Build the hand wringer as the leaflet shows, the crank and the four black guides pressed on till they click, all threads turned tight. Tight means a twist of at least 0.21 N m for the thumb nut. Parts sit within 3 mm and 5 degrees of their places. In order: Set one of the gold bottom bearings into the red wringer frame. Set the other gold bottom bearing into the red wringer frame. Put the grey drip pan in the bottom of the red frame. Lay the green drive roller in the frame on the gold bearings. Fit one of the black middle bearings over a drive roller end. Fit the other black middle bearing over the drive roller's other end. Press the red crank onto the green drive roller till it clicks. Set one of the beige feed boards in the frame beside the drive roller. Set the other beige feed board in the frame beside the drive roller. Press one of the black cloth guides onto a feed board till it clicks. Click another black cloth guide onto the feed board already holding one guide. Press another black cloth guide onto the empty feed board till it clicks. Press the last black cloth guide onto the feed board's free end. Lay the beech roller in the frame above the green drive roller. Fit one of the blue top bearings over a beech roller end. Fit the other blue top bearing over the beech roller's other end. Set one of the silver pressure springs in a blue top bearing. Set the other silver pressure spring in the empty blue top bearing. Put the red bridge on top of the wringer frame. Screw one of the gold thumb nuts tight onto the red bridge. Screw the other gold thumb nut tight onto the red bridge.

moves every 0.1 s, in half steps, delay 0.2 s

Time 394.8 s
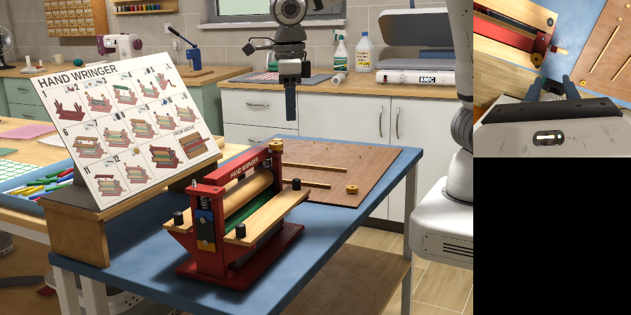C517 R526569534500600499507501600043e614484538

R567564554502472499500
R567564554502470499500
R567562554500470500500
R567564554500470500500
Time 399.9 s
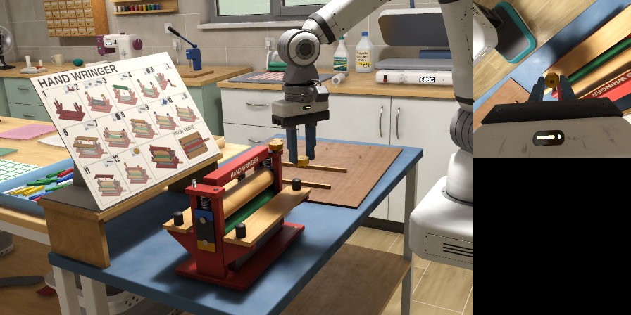C517 R525585508500600499414500449031e606486531

R391452433500410500500
R388452435498420501500
R389456436498436501500
R391460440498450501500
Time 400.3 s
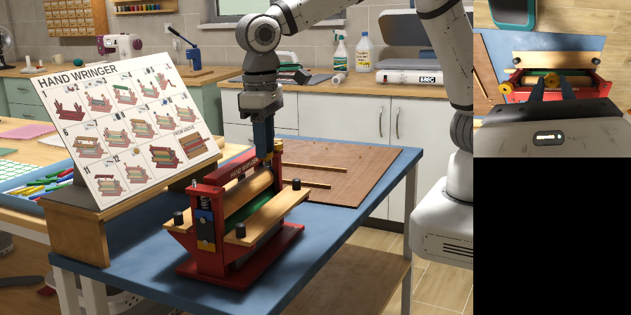C517 R504576494502600500465501406031e589494523

R397478445500468500500
R405500450500484500500
R430524462
R462544479
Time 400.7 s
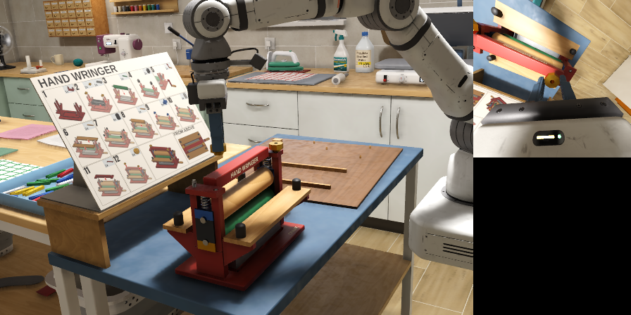C517 R482568481502600500502500400031e569511514

R488540493
R497520499
hold
R500500500
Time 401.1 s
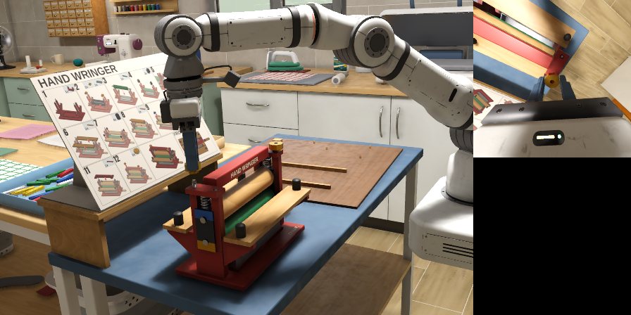C517 R473575476502600500504500400031e559525509

hold
hold
R500502500
R498506501499498503500
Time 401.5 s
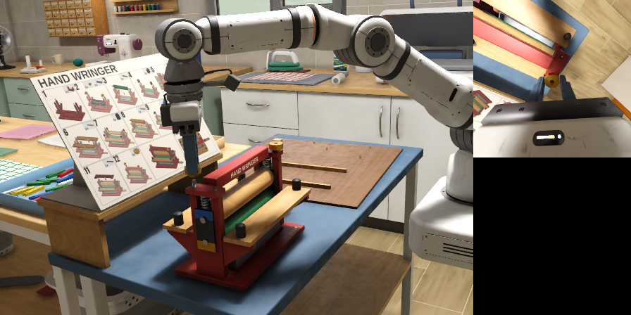C517 R473576476502600500504500400031e559524509

R500508500
R501510502
R500510500
R500510500
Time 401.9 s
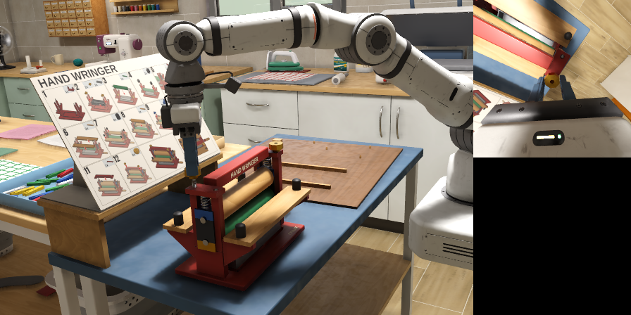C517 R473577476501600500505500400031e559523510

R500510500
R500510500
R500508500
hold
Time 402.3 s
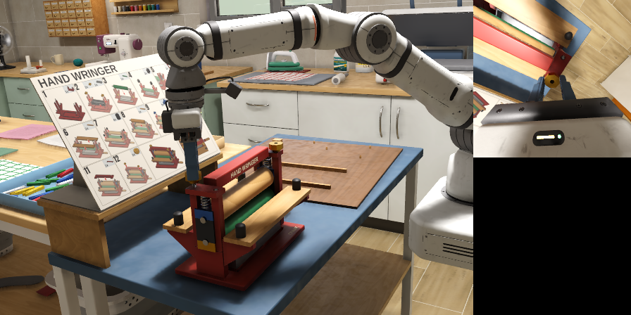C517 R473580476501600500505500400031e559523510

hold
R500502500500544500500
R500500500500590500500
R502500499500612500500
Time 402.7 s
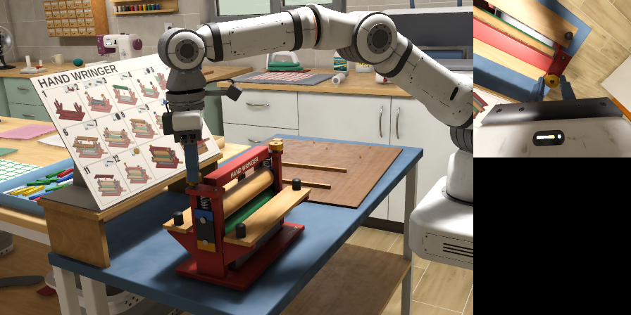C517 R473580476501600500503500400031e560523510

R502500499500614500500
R502500499500614500500
R500500500500614500500
R500500500500614500500
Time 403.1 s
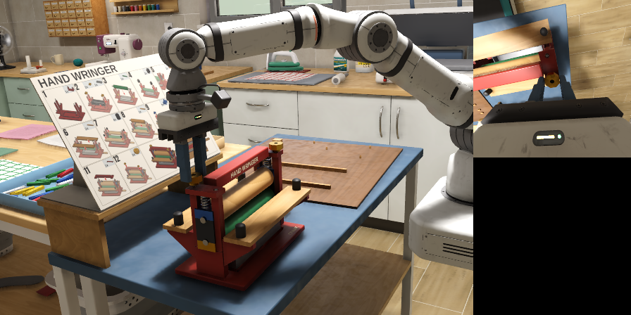C517 R473580476500600500431500427030e560523510

R500500500500616500500
R500500500500616500500
R500500500500614500500
R500500500500614500500
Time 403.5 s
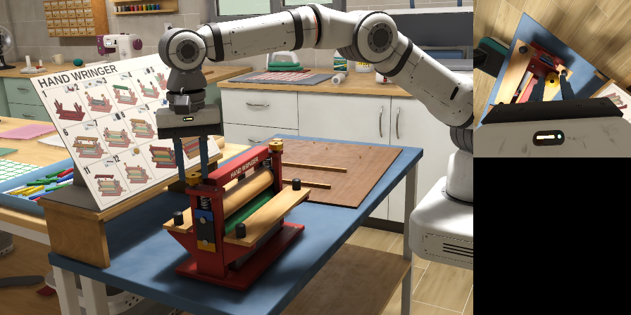C517 R473580476500600500400500500030e560523510

R500500500500616500500
R500500500500616500500
R500500500500614500500
R500500500499614498500
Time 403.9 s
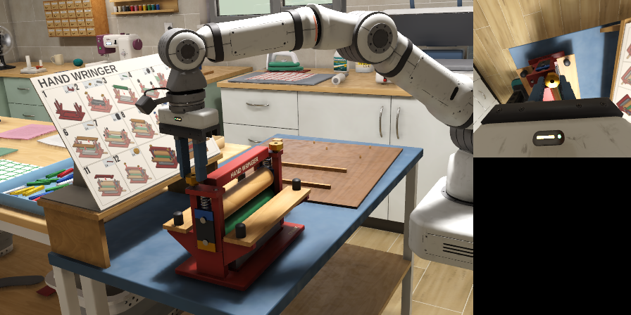C517 R473580476500600500431500572030e560523510

R500500500499614498500
R498500501500616500500
R498500501500616500500
R498500501500614500500
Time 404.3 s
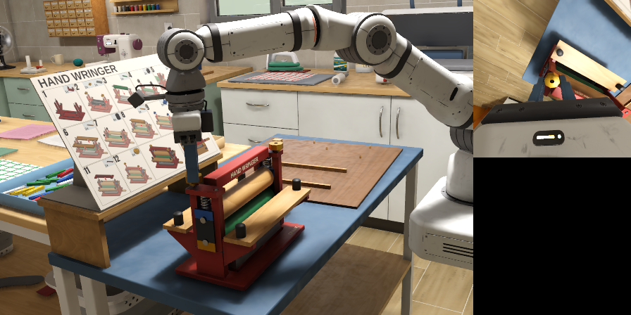C517 R473581476501600500504500600030e559523510

R498500501500614500500
R498500501501616502500
R500500500501616502500
R500500500500614500500
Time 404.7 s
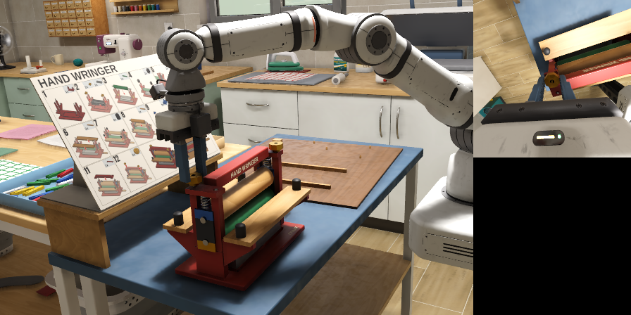C517 R473581476501600500576499565030e559524510

R501500502500614500500
R501500502500614500500
R501500502500614500500
R501500502500616500500
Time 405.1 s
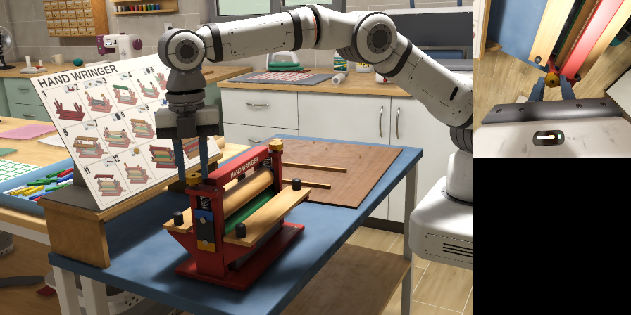C517 R473581476501600499600499490030e560523510

R501500502502608499510
R501500502502572499508
R501500502500524500500
R500500500500462500500
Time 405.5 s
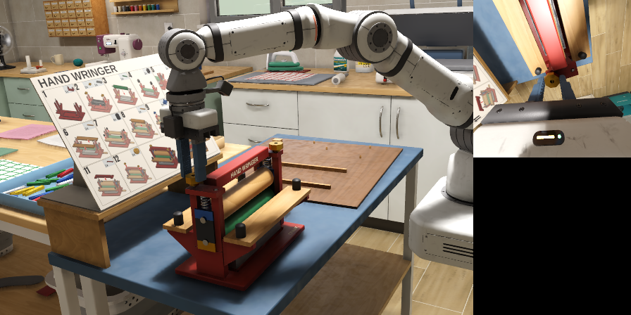C517 R473581476500600500565499424030e560523510

R500500500500414500500
R499500498500390500500
R500498500500386500500
R500498500500384500500
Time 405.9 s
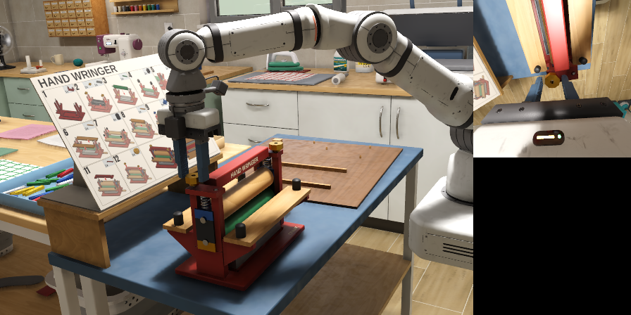C517 R473581476501600500586499449038e560523510

R500500500500384500500
R500500500500384500500
R500498500500384500500
R500498500500384500500
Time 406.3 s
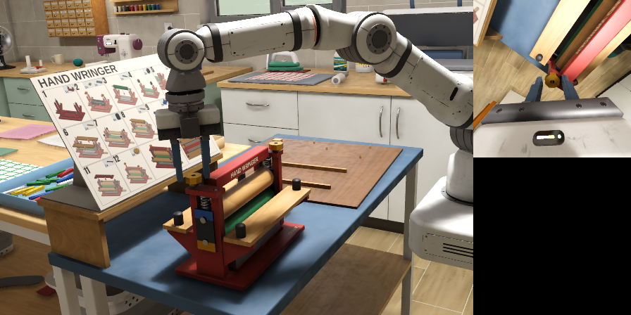C517 R473581476501600500596499528038e559523510

R500500500500384500500
R500500500500384500500
R500498500500384500500
R501498497500386500500
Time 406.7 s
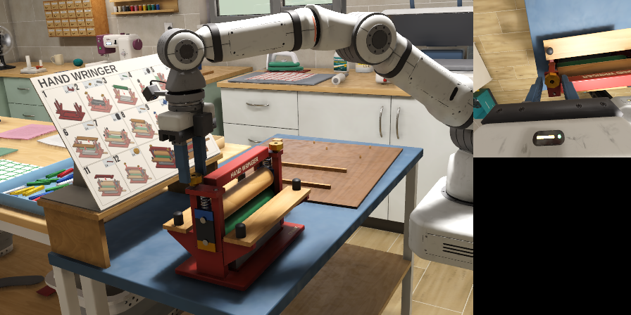C517 R473581476501600500545500589038e559523510

R502498499500386500500
R502500499500384500500
R500500500500384500500
R500500500500384500500
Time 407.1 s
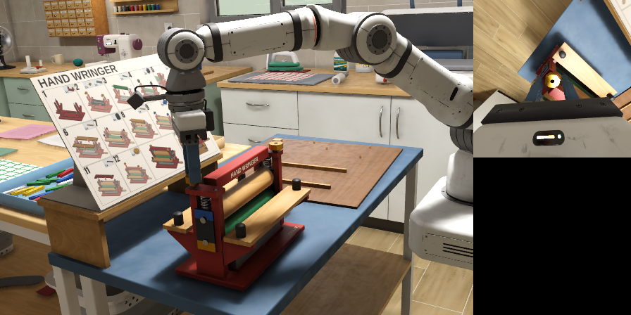C517 R473580476501600500466500594038e559523510

R500498500500384500500
R500498500500384500500
R500498500500386500500
R502500499500386500500
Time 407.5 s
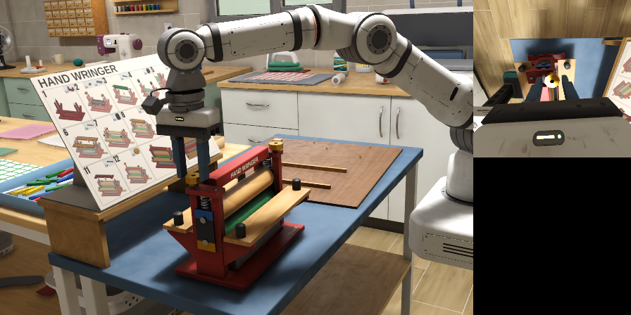C517 R473580476501600500408500539038e559523510

R503498501500384500500
R503498501500384500500
R501500502500384500500
R500500500500384500500
